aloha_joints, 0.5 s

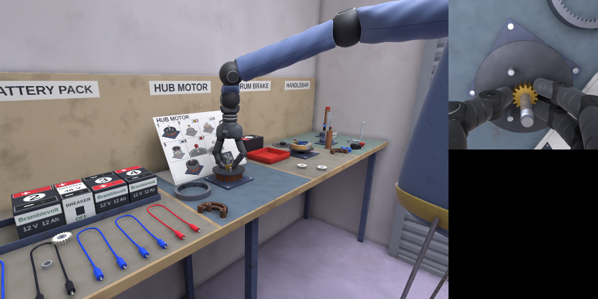R joints 97 -4 -114 73 -67 13 116, 819 208 74, 2 2 -100, 61 79 3, 23, tips 0 -24 176, 15 22 178, -15 21 178. Torso joints 715. Base. Camera -87 535 386, 92 -31 -25, -33 -95 -2
[1.697, -0.064, -1.991, 1.268, -1.169, 0.225, 2.018, 0.15, 0.000, -0.024, 0.176, 0.015, 0.022, 0.178, -0.015, 0.021, 0.178, 0.715, 0.000, 0.000, 0.000]

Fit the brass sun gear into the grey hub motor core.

[1.697, -0.063, -1.990, 1.269, -1.168, 0.224, 2.018, 0.17, 0.000, -0.027, 0.176, 0.015, 0.025, 0.178, -0.015, 0.023, 0.178, 0.715, 0.000, 0.000, 0.000]
